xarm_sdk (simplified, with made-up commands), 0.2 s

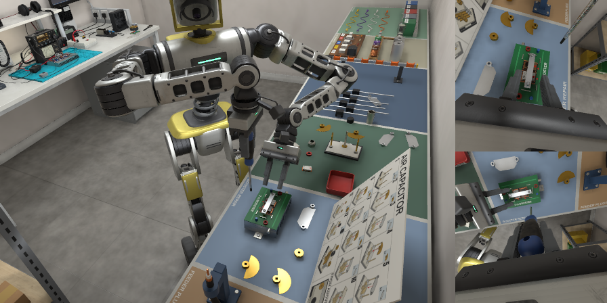R 432 -18 275, 0 0 -100, 71 -71 0, 33. L 414 66 102, 49 -53 -69, -74 -68 0, 35. Base. Camera 1045 -276 772, -76 25 -60, 37 93 -7
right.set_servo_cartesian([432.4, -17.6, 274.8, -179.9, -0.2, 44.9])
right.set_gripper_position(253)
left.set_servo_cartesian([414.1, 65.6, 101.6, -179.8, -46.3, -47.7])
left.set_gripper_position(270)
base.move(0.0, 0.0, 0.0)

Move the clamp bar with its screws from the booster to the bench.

right.set_servo_cartesian([432.5, -17.6, 274.9, -179.9, -0.2, 44.9])
right.set_gripper_position(176)
left.set_servo_cartesian([424.9, 53.0, 85.6, -179.8, -46.3, -47.7])
